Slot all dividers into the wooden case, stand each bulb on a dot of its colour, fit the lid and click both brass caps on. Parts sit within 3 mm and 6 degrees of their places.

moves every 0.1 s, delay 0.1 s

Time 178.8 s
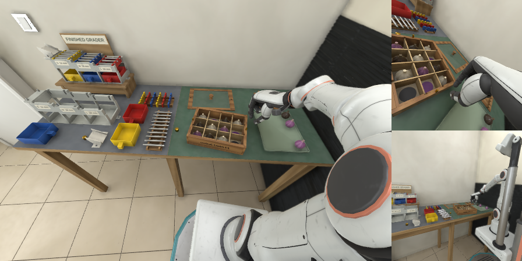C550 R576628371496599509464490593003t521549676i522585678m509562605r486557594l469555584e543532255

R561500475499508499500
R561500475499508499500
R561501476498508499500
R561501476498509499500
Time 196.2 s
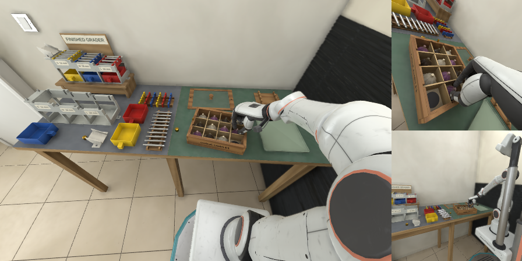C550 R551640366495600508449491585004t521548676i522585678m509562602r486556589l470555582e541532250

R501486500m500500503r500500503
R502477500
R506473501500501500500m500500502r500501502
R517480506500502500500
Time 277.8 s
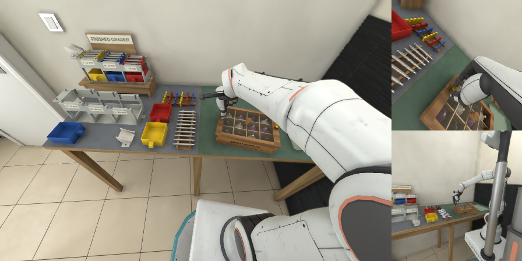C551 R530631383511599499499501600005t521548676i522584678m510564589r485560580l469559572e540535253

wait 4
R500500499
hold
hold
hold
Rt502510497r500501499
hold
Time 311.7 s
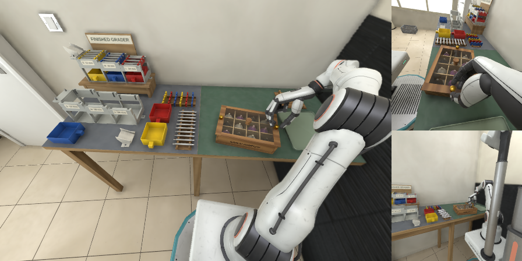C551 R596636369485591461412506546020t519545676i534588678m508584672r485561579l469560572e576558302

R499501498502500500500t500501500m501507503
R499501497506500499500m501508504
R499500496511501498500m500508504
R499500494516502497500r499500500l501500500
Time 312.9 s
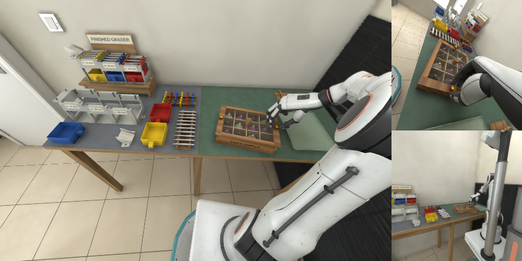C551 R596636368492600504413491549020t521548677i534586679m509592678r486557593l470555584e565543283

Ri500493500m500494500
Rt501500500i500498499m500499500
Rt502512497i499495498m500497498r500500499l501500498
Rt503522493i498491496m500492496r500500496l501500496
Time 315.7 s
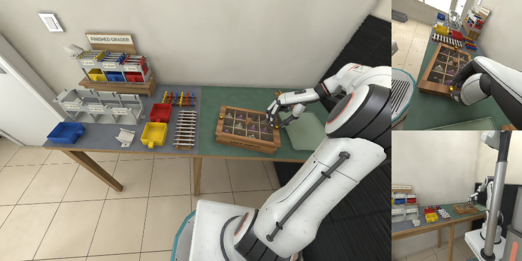C551 R596636369487598482412497548013t519550676i534581678m509588677r486561579l469559572e571550293

R501502498492500500500
R500502498493501500500t509525491m499488496
R500502498495501499500
hold
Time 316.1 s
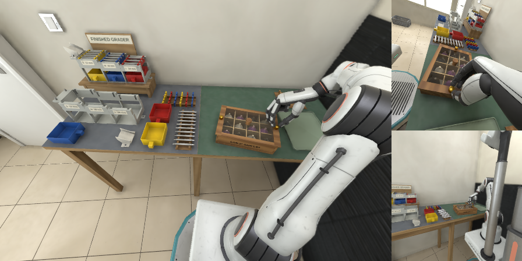C551 R596635369486596475412500548011t517552675i534581678m509588676r486561579l469559572e573552296

Rt512523492i497487495
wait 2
R501501497t506512497i499493498m500494499
R501500497t500501500i501500500m500499500
Rt500499500i500501500m500501500
R500499496t500498500i500501500m500502500
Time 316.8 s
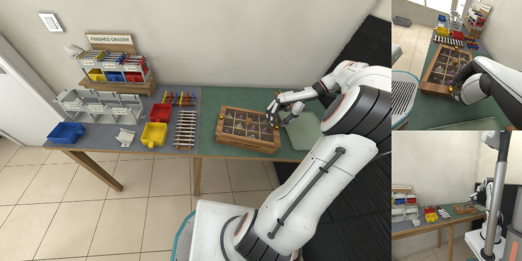C551 R596635369487596474412501548013t516551676i534583679m509589677r486561579l469559572e573552296

R500494497t501497500i499501500m500502500
R500489498t501497500i500502500m500503500
R500486499500503499500t503489500i500509498m500509500r500498505l501497503
R500488498500506499500t503487501i500514500m500511501l500498504
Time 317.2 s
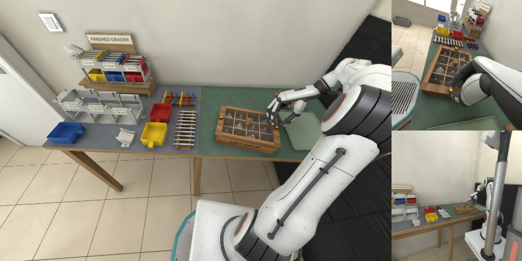C551 R596632369487596474413502549022t517546676i533586678m509593677r486560580l469559573e572551295

R501492497501513497500t503489501m500508501r500496506l501497508
R501496496502520496500m500502501r500499507l501500505
R501497495504525494500t501498500m500498500r500499506l501500503
R501498495504527493500t501499500m500497500r500500506l501500502
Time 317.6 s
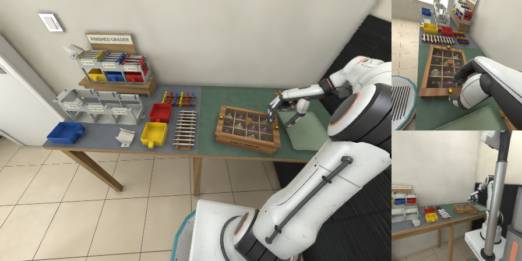C551 R597630368486597479430505571042t520536677i533598678m509600678r486557589l469557580e566545285

R501497495504528493500r500500503l500500502
R501497496504528493500r500500503l500500502
R500497496505528493500l500500502
R500498495505527493500
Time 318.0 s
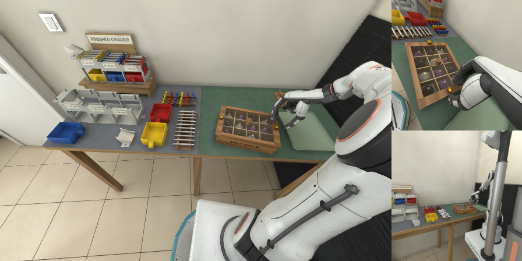C551 R598629367488599489465507593041t521535676i533598678m509598678r486557593l469556583e554538271

R500498495504528493500l501499502
R500498496504527493500
R500497497504526493500
R500498496503524493500
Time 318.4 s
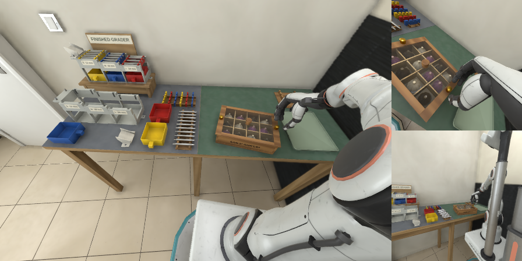C551 R599629366494600497506503600041t521535677i533598678m509598678r486557594l470555585e542535258

R500498497503518494500
R500499499502511496500
R500499500501505498500
hold
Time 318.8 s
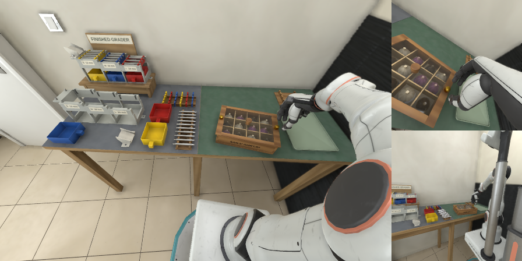C551 R599628366499600500525500597041t521535677i533598678m509598678r486557594l470555585e537535252

hold
hold
Rt500499500i500503500m500499500
Rt500488503i499515503m499489495
Rt500470503i495528503m498473470
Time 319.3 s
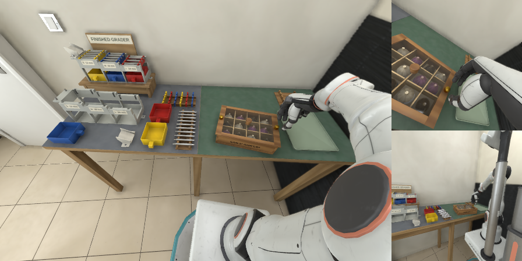C551 R599628366500600500525500597046t521532677i533603680m508595676r486557594l470555585e537535252

Rt501462500i493537499m500466444
Rt501464496i491530496m502479441
Rt501477496i493522495m502493462
Rt500488497
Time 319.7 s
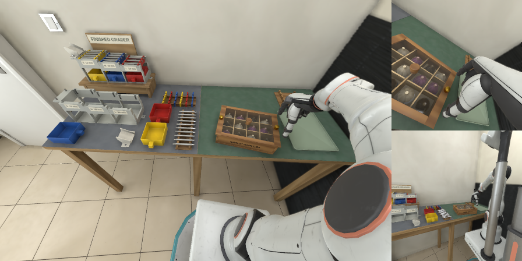C551 R599628366500600500525500597094t522488676i523644678m509562610r486557594l470555585e537535252

Rm500500495
hold
Rt500509502i500495502
Rt500515502i500489502
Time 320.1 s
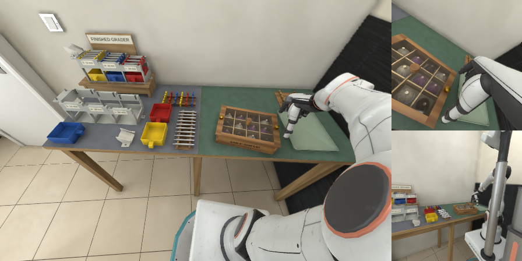C551 R599628366500600500525500597097t521486675i522648676m509562606r486557594l470555585e537535252

Rt500516501i500488501
Rt500511500i500491500
Rt500510499i500494498
Rt500512500i500492499
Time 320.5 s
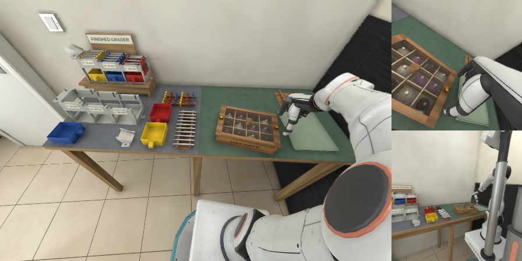C551 R599628366500600500525500597071t522504677i522632678m509562606r486557594l470555585e537535252

Rt500513500i500489500
Rt500512500i499488500
Rt500510496i499488500
Rt500509491i500488494
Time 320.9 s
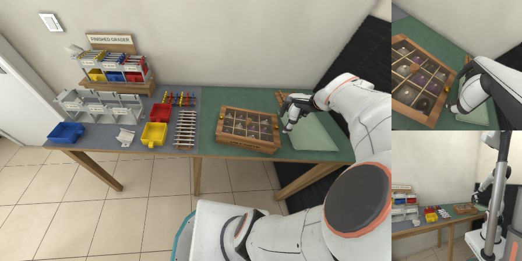C551 R599628366500600500525500597048t522520676i521617678m509562606r486557594l470555585e537535252

Rt501509483i501488486
Ri502488480
Ri502491485
Rt501506494i501497493
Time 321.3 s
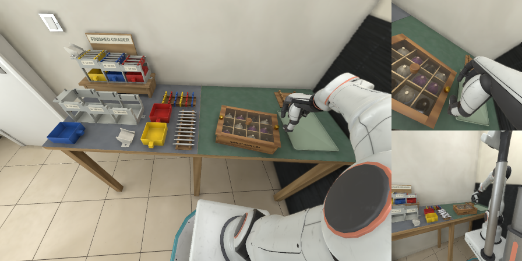C551 R599628366500600500525500597031t523529659i523600658m509562606r486557594l470555585e537535252

Rt501505496i500498499
Ri500499500
Rt501501499
Rt500501499
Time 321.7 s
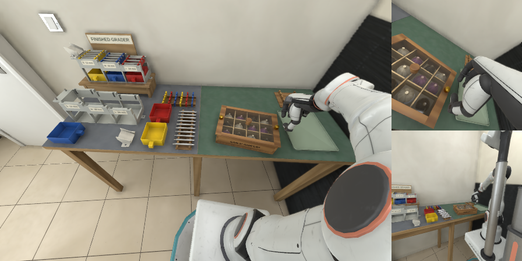C551 R599628366500600500525500597025t524534655i524599657m509562606r486557594l470555585e537535252

hold
hold
R497505500
R495510500
R493515500500501500500
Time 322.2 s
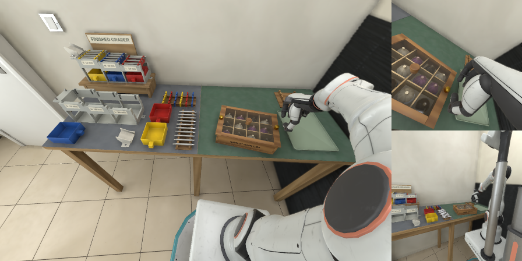C551 R598630366500600500525500597024t524535654i524599657m509562606r486557594l470555585e537535252

R494517501
R496517500
R498514500
R499512499
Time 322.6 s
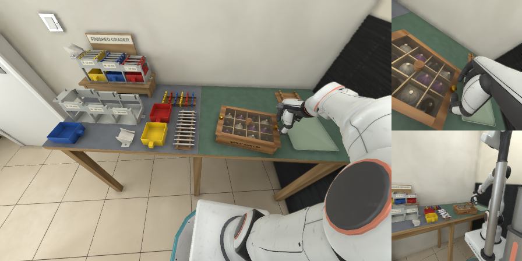C551 R596637366500600500526500597024t524535654i524599657m509562605r486557594l470555585e538535254

R500510499
R500506500
R500502500
hold
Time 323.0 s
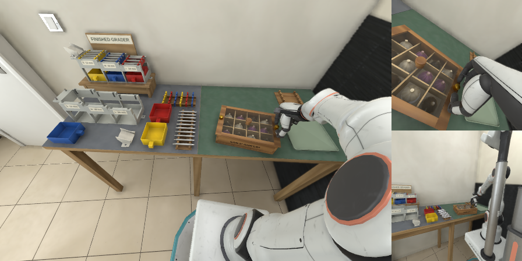C551 R596641366500600500526500597024t524535654i524599657m509562606r486557594l470555585e539535255

hold
R500501499
R500503499
R500504500
R500504500
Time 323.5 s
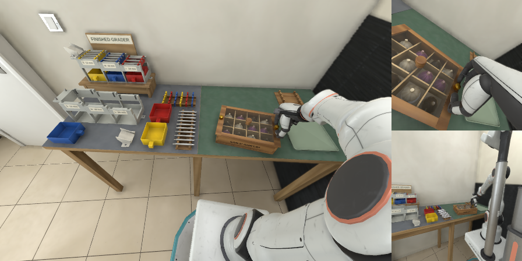C551 R596641366500600500526500597024t524535654i524598656m509562605r486557594l470555585e539535255

hold
hold
hold
R499503499502500500500
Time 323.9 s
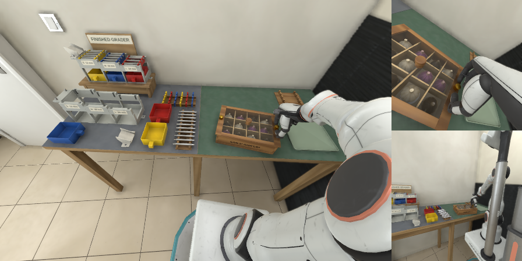C551 R596642366500600501526499597023t524535654i524598655m509562605r486557594l470555585e539535255

R499503498503500499500t500503500i500499501
R499503498502500499500t500505501i500496501
Rt501504501
Rt501504501i501495500
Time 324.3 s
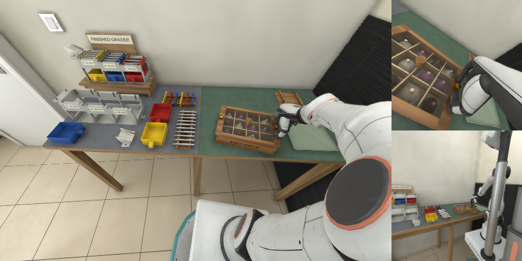C551 R596642366501600504526496596020t523538654i524596656m509562605r486557594l470555585e538535254

Ri501495500
Ri501495500
Rt500502500i500495500
Rt500503500i500495500
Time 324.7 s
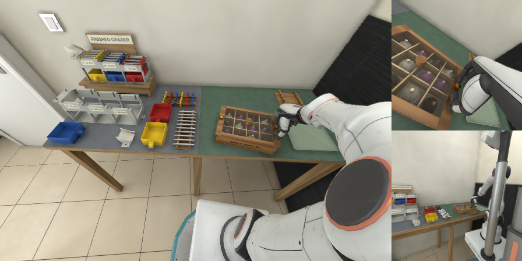C551 R596642366501600504526496596015t524540654i525590656m509562605r486557594l470555585e538535254

Ri500495500
R500503500t500503501
Rt501504501i500501501
hold
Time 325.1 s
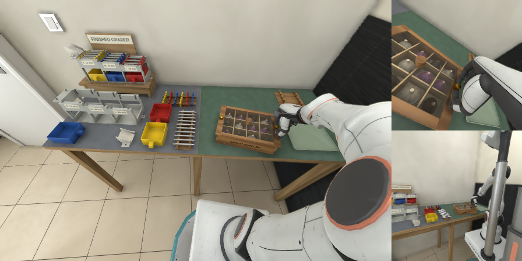C551 R596642366501600504526496596010t524543654i525586656m509562605r486557594l470555585e538535254

Rt501504500
Rt500504500
hold
Rt500503500
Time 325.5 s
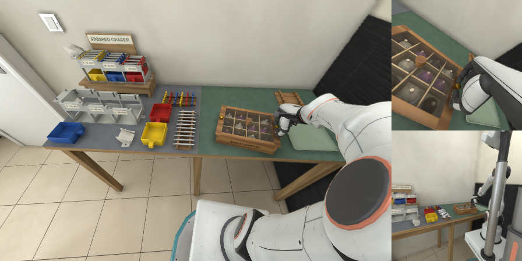C551 R596642366501600504526496596006t524548654i525587656m509562605r486557594l470555585e538535254

Rt500498500i499500500
Rt501504498i501494498m500500498r500500498l500500498
Rt501510496i502488495m500499495r500500496l501500496
Rt502514494i503485493r500500496
Ri502487494m500500495r500500496l501501496
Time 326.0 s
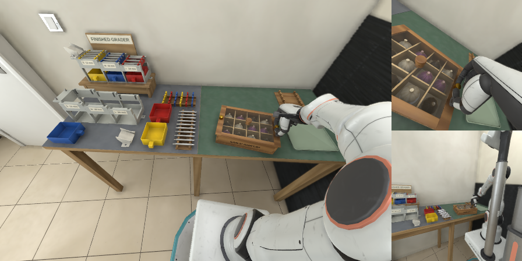C551 R596642366501600504526496596002t525549653i526585655m509561601r486557590l470555581e538535254

Rt502514495i503486494m500500495r500500496l501501496
Ri502486494r500500496
Rm500500496r500501496l500501497
Rm500500496r500501496l500501497
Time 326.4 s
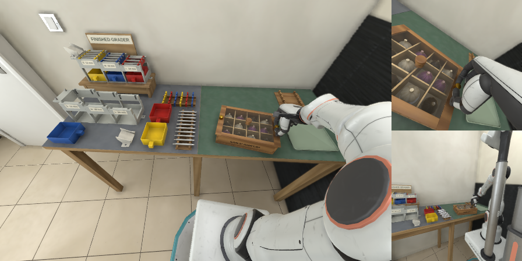C551 R596642366501600504526496596002t524550653i525585655m509561596r486557586l470557577e538535254

hold
R500502499501500500500m500501496r499501496l500501497
R500501499503500499500
R500501499503500499500
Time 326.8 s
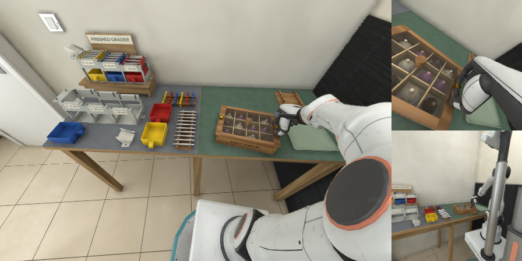C551 R596642366502600506526494596002t524550653i525585656m509562591r486558581l469558573e538535253

R500501499502500499500m500502498r500502499l500501499
hold
R500501500501500500500
Rr499502499
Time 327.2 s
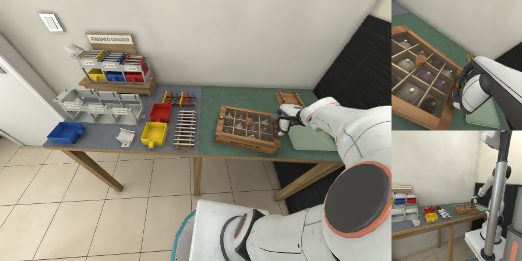C551 R596642366502600508526492596003t524550653i525585656m509564589r486559580l469559572e537535252

hold
hold
R500500499502500500500
R500500499503500499500
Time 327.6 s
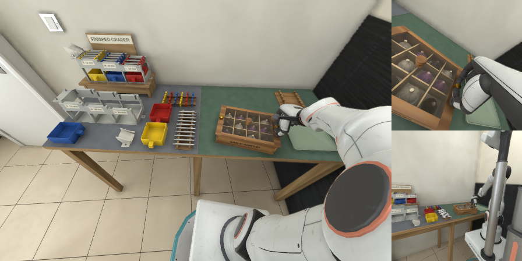C551 R596642366502600509526491596003t524550653i525585656m509564589r485561580l469559572e537535252

R500500500503500499500
R500500500503500499500
hold
R500500500
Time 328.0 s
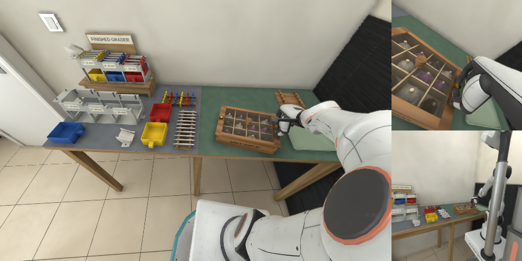C551 R596642366503599512526488596003t524550653i525585657m509564589r485561580l469559572e536535251

hold
hold
R500500500502500499500
R500500500504500499500
R500500500504500499500
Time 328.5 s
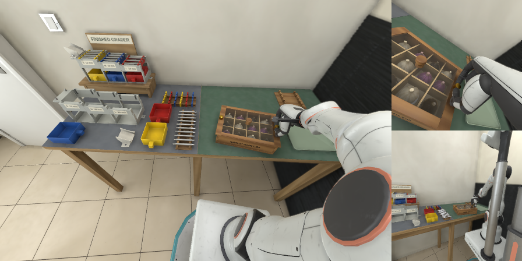C551 R596641366504599513526487596003t524550653i525585657m509564589r485561580l469559572e536535251

R500500500504500499500t502513495i503485491
hold
hold
hold
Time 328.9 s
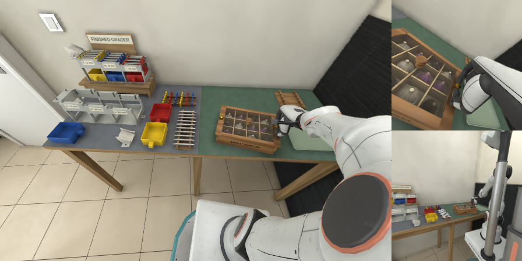C551 R596641366504599516526484595003t524550653i525586657m509564589r485561580l469559572e535535250

R500500500502499499500
R500500500504499499500
R500499500505500499500
hold
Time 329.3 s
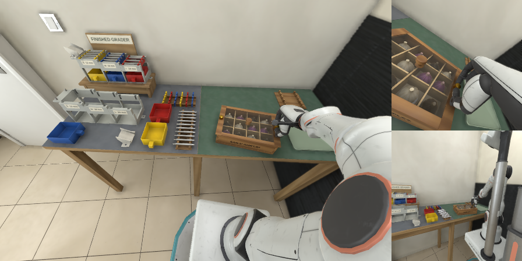C551 R596641366504598518525482595003t524550653i525586657m509564589r485561580l469559572e535536250

R500500500503500499500
hold
hold
R500499501503500499500t502512496i504483490
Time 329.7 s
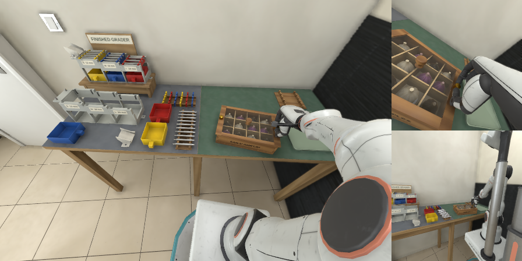C551 R596641366505598519525481595003t524550653i525586657m509564589r485561580l469559572e535536250

R500499501505500499500
R500499500505500499500
R499499500505500499500
hold
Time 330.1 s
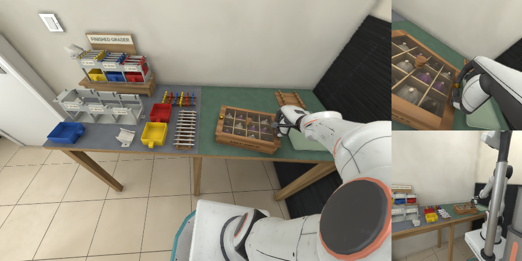C551 R597641367505598521526478594004t525550654i527586658m509564589r485561580l469559572e534536249

hold
hold
R499499501504499499500
R499499500505499499500
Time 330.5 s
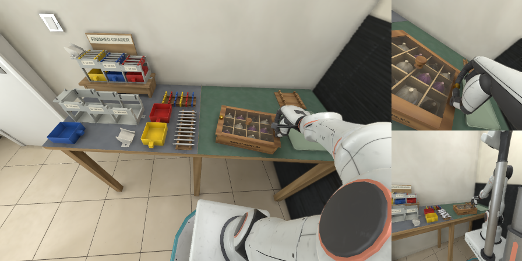C551 R597641367506597522526478594004t525550654i527586658m509564589r485561580l469559572e534536249

R499498500505500499500
R499498500505500498500
hold
hold
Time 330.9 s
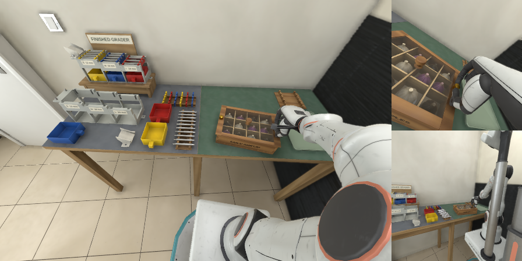C551 R597641367507597524525475594004t525549654i527586658m509564589r485561580l469559572e534536248

R499499500504499500500
hold
hold
R499499500505500499500
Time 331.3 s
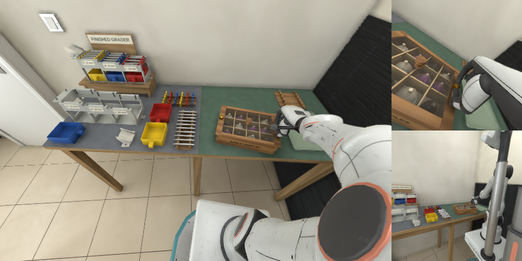C551 R597640367507597524525475593004t525549654i527586657m509564589r485561580l469559572e534536248

hold
R499499500505499499500
R499500500505499499500
R499500500
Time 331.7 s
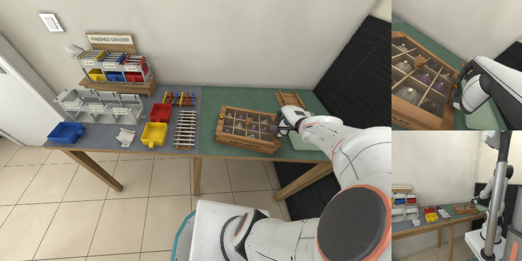C551 R597640367508596527525472593004t525548655i527584656m509564589r485561580l469559572e533536248

Ri501487493
Rt502513494i500489494m500500501
hold
Rt502510495i501492496l500500501
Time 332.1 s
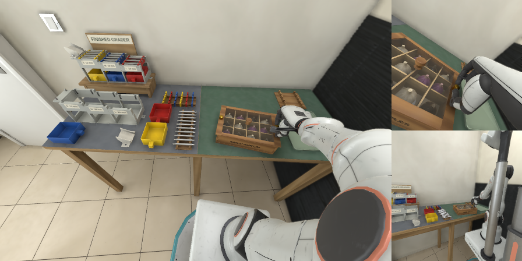C551 R596640367508596528525471592005t523548656i526583655m509564589r485561580l469559572e533536247

R500500499t501503499i501497499l500500501
Rt501499500i501500500m500500499l501500500
Ri501501500l501500500
R500499499t500497500i500502500
